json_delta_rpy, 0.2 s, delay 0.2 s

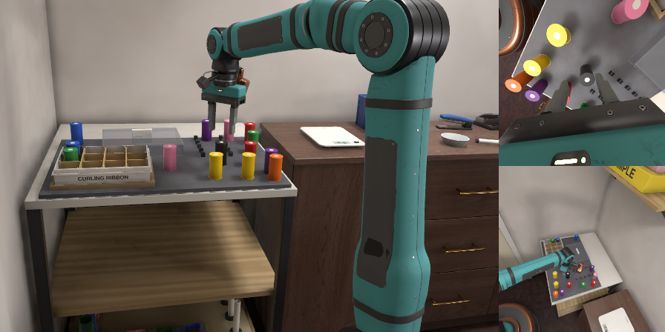R 681 53 126, 0 1 -100, 79 61 1, 50. Camera -419 592 481, 81 -47 -35, -48 -88 6

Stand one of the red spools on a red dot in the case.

{"arm": {"position": {"x": -3.9, "y": -19.9, "z": -10.5}}}
